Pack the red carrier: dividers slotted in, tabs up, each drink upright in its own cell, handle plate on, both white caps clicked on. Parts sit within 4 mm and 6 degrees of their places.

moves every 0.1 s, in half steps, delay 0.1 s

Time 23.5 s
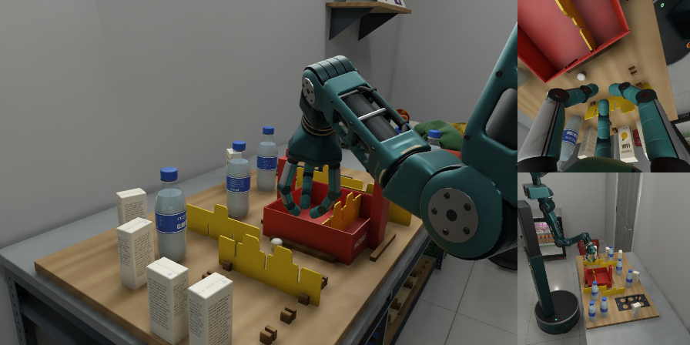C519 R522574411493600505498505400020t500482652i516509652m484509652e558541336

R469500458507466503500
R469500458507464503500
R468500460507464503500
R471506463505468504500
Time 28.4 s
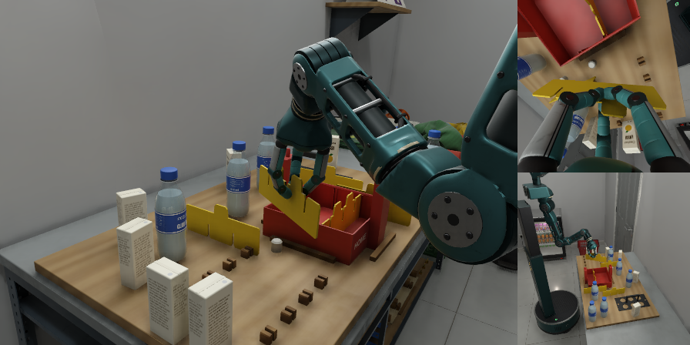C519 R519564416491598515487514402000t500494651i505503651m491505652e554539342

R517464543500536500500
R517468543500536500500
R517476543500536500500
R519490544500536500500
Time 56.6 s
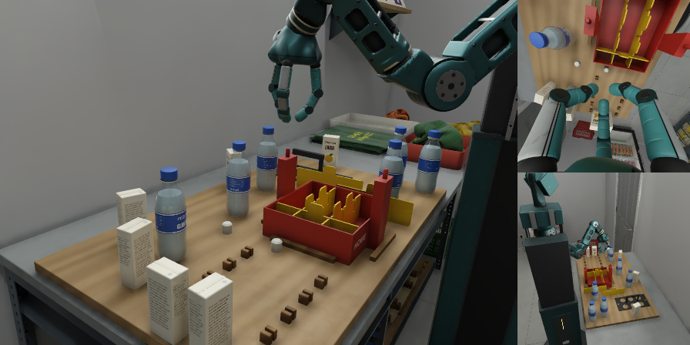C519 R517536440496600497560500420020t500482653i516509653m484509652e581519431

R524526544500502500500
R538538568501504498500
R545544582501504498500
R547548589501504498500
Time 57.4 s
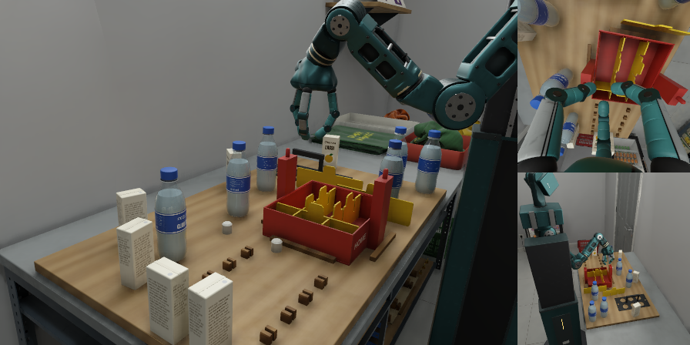C519 R533554470498600499556500417027t500478653i519511653m481511652e599532446

R549550588500508500500
R549550590503508499500
R548550587503508499500
R546548585501508498500
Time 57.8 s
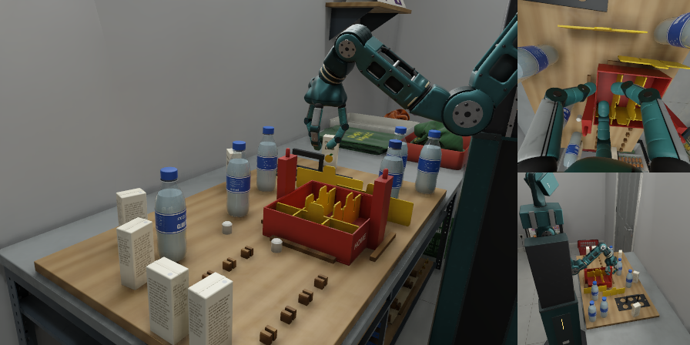C519 R543565489499600499551500414027t500478653i519511653m481511652e608535451

R543548581501506498500
R532544562502504501500
R522538538502504501500
R511522517
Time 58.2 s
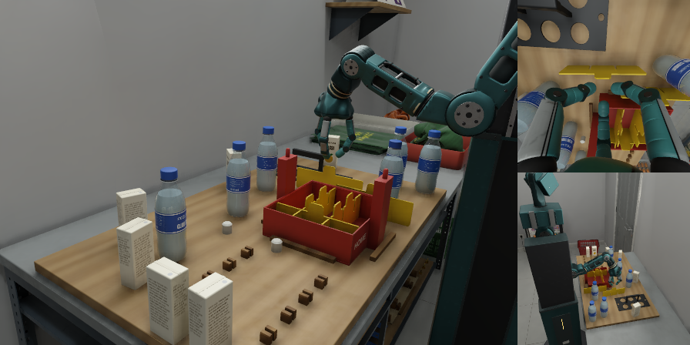C519 R551575505500600499547499412027t500478653i519511653m481511652e612536455

R504508506
hold
hold
hold
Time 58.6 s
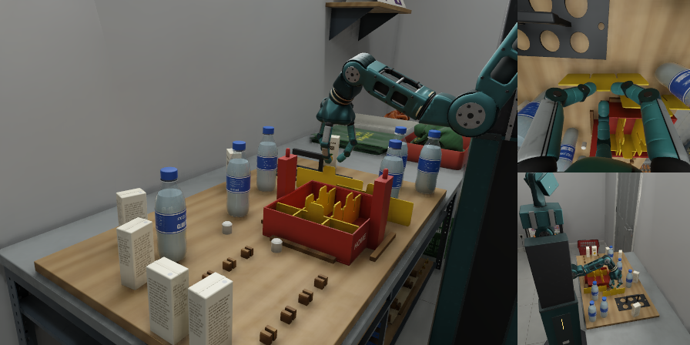C519 R552577506500600500546500411027t500478653i519511653m481511652e613536455

R498518499
R496536499
R498538499501498498500
R498530499
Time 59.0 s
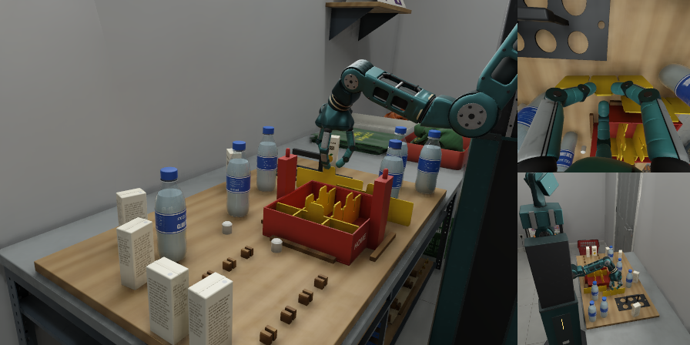C519 R552582506500600500547500412027t500478653i519511653m481511652e613536454

R498516499
R501506498
hold
hold
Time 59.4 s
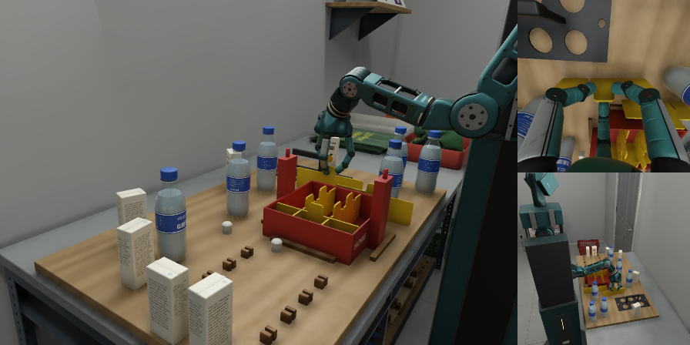C519 R552585506501600500547500412027t500478653i519511653m481511652e614536454

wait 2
Rt500506500i495497500m504498500
hold
Rt500506500i495497500m504498500
Rt500506500i495497500m504497500
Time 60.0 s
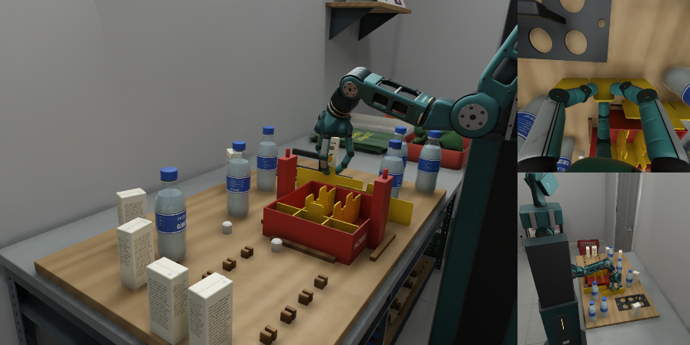C519 R552585506500600500547500412019t500483653i515509653m484509653e614536454

Rt500506500i495497500m504497500
Rt500506500i495497500m504497500
Rt500506500i495497500m505497500
Rt500506500i495497500m505497500
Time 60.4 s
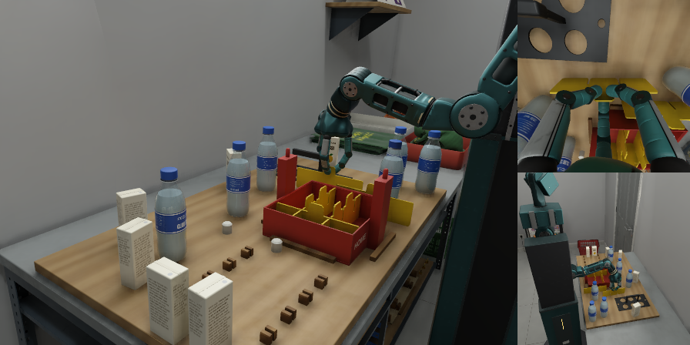C519 R552585506500600500547500412007t500490653i510506653m488507653e614536454

Rt500505499i495497499m501500499
Rt500512493i485491490m515491490
R500500500t500523483i472484475m529483476
Rt500531475i464479461m538478463
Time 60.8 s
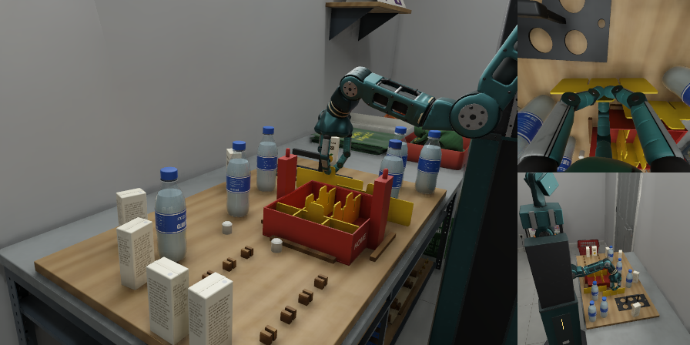C519 R552585506500600500547500412000t500493653i506504653m490506652e614536454

R500490500i465480463m537479465
R500472500i465480464
R497452490m536479466
R496436473500502500500
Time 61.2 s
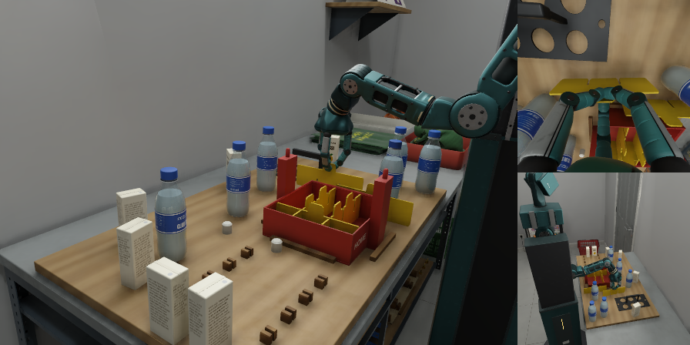C519 R551581506500600500547500412000t500495651i505503651m491505651e613536454

R493428452500504500500
R491426436499504502500
R488430427497504501500
R486436420
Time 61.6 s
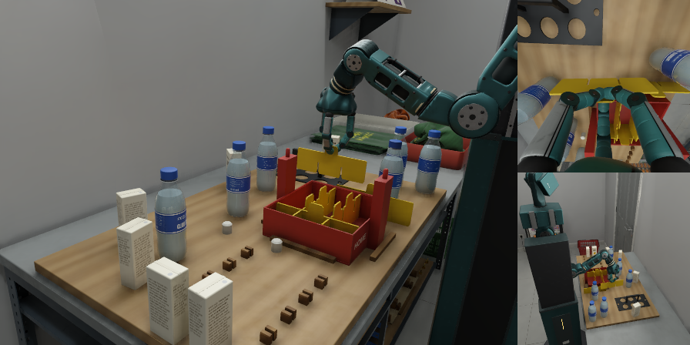C519 R550567497499600500545501411000t500495651i505503651m491505651e611536452

R486442415496502499500
R485446412496502499500
R483448412498502499500
R485450411498502499500
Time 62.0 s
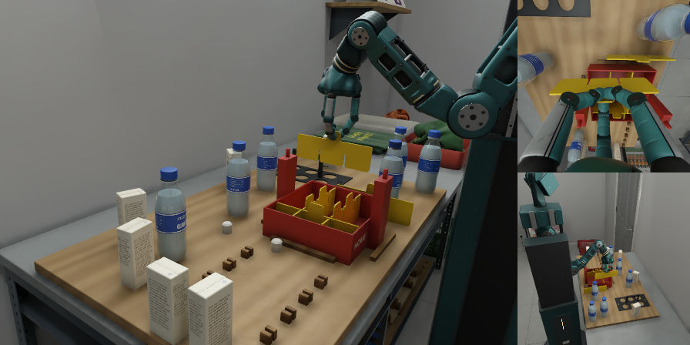C519 R547553477499600499543500410000t500495651i505503651m491505651e605534445

R486452409499500504500
R485456406505496510500
R487484422503496508500
R491534447495502496500
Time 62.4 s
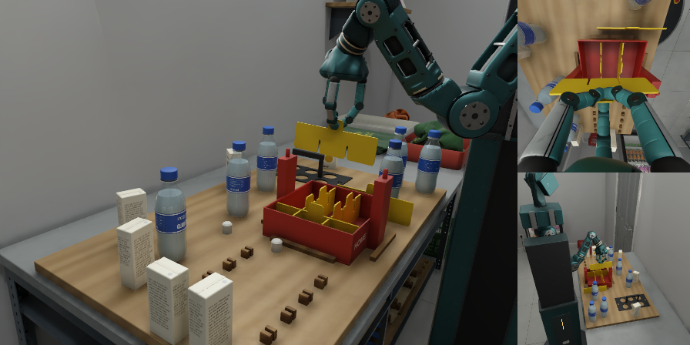C519 R543543457494600501544504411000t500495651i505503651m491505651e601533437

R495572474491504490500
R497590492494502493500
R500584500
R503564499
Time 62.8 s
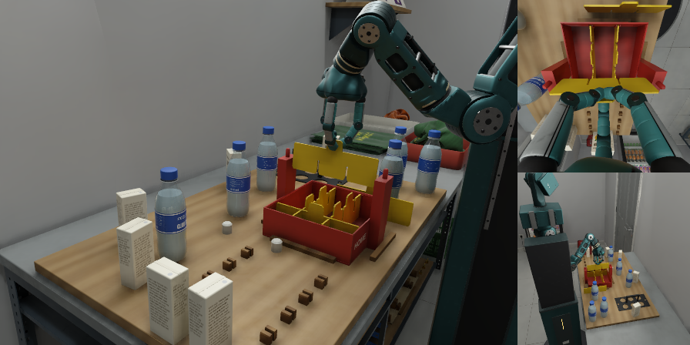C519 R542559452499600497543498410000t500495651i505503651m491505651e608536437

R503540499
R500518500
hold
hold
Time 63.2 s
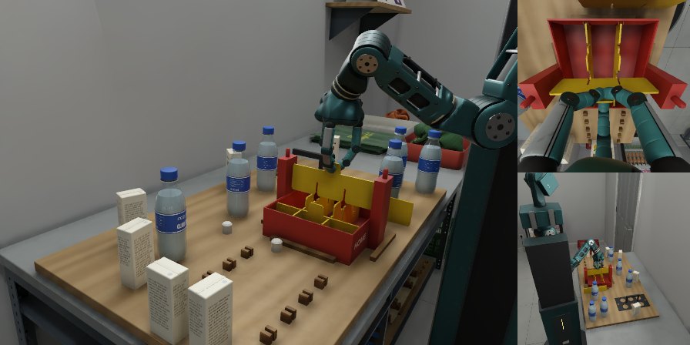C519 R543566452498600497543498410000t500495651i505503651m491505651e610537437

R500500500
hold
hold
hold
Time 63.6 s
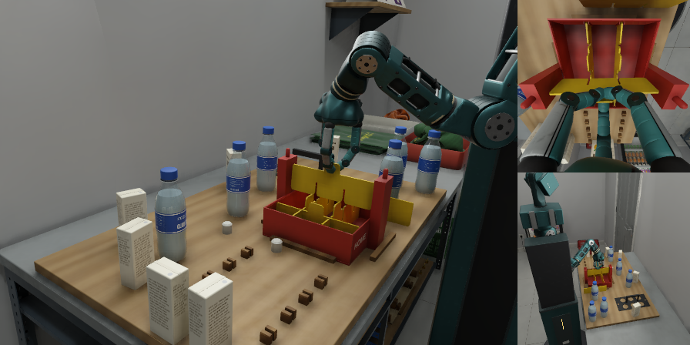C519 R542566452498600497543498410000t500495651i505503651m491505651e610537437

R497504501498502493500
R494510504497504486500
R494516504498502489500
R497520501
